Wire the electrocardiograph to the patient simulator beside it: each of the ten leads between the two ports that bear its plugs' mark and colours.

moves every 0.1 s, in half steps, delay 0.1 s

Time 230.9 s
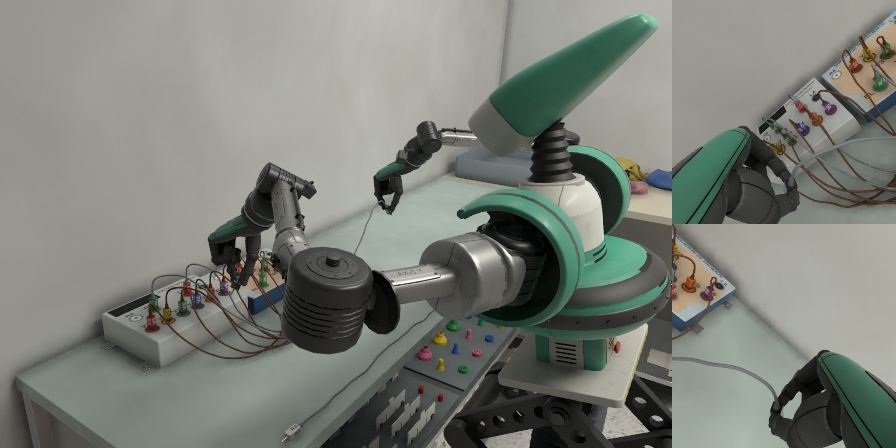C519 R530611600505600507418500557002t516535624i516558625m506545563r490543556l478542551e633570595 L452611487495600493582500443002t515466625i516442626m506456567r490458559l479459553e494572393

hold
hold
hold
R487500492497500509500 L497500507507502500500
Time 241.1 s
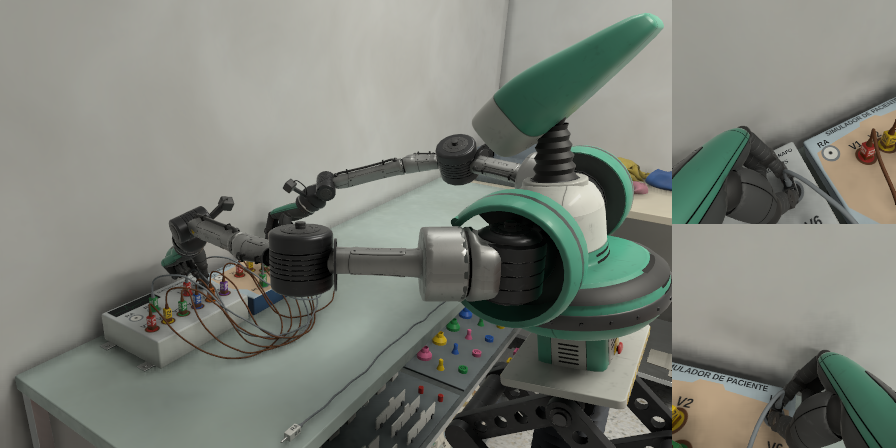C519 R454637590471592474429497571000t517536623i516557625m506545563r490543556l478542551e567573575 L423634533525593528577498436000t515464624i516443626m507455563r489457556l478458551e483581440

R496504501t501511496i502489496 L498506501t504473488i505528486m500500502r500500502l501500501
R497504500t501500500i500501500 L500504500t501491497i501508496m499501504r501502506l501501503
Rt501500500i500502500 Lt501505500i499493499m499501509l501503506
Rt500499500i499502500 Lt501507500i499491499m500501506r500502509l501502507
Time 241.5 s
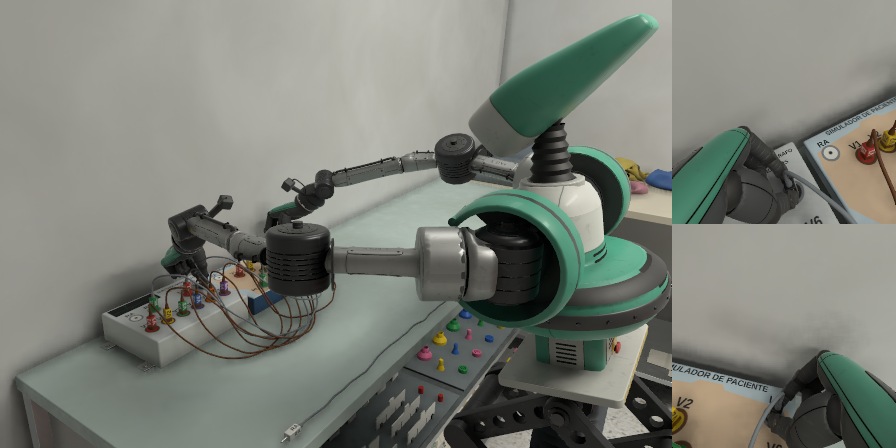C519 R454637590472592474429499571003t517534624i516558625m506545563r490543556l478542551e567573575 L423634533526593527577497436001t514465624i516442626m506456565r490459558l478459553e483580440

Rt500499500i499502500 Lt501508500i499491500m500500503r500501508
Rt500495500i500505500m500500502r500499501l500499501 L499506498i499495500m500500502r499500508
Rt499495500i500506500r500498504l500500503 Lt500502500m500500502r500499507l500500502
Rt498496500i499504500m500499507r500499503l500499504 Li500501500m500500503r500499506l500500501
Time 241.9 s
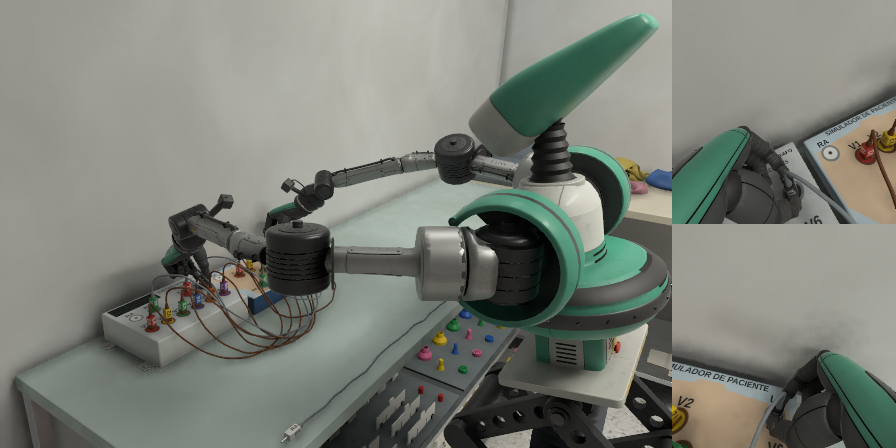C519 R454637590472592474429499570007t517531624i516562625m506545563r490542557l478542552e567573575 L423633533526593527577497436013t515473624i515434625m506456571r490461564l479461559e483580440

Rm500499504r500497504l501498506 Lt500499500m500500503
Rm500499507r500499505 Lm500500503r499499505
Rm500500505l500499502
Rm500500505r500501503l500500502 Lm499500502r499498504
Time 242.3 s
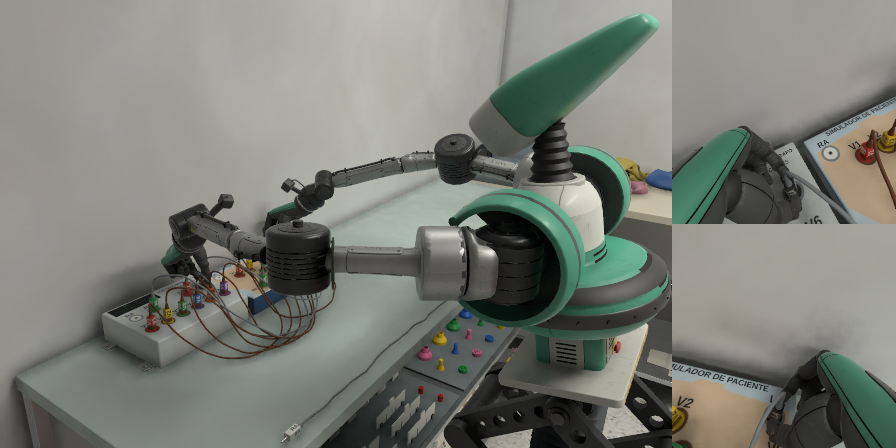C519 R454637590472592474429499571011t515528624i515565625m507543570r490540563l478540558e567573575 L423633533526593527577497436012t515472624i515434625m507456575r490461566l479461560e483580440

R497500500r500500502 L498508501m499500501
R498498501m500500502r500500502 L497506500
R501490502 L498496497m500500499
R503476505l501499501 L495482493
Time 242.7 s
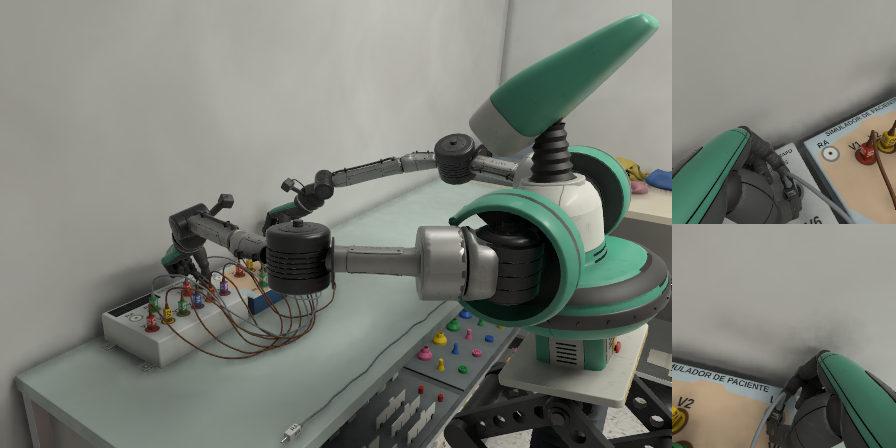C519 R454637590472592474429499571011t515528624i515565625m507543574r490540566l478540559e567572575 L423633533526593527577497436011t515472624i515434625m506456576r490460567l479461560e483579440

R507452507 L491456491
R520432511503500498500 L492434486498500501500m500500499r500499501
R551430518510498490500e540438523 L508428470490500507500r500500499e499454467
R584442522519498482500e558426528 L527442455480500517500r500500498e501444446
